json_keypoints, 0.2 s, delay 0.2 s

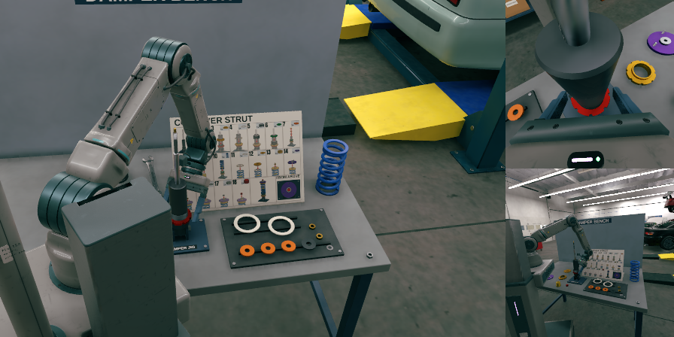R 231 -313 98, -39 58 -71, 83 56 0, 87. Base. Camera -647 177 1053, 60 -51 -62, -61 -79 6
{"arm": {"points": [278.0, -382.8, 183.1, 186.5, -342.6, 97.9, 275.0, -283.1, 97.8]}, "base": [0.0, 0.0, 0.000]}

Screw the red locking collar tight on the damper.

{"arm": {"points": [311.5, -337.1, 182.8, 214.9, -362.4, 97.5, 247.0, -260.7, 97.6]}, "base": [0.1, 0.0, 0.000]}
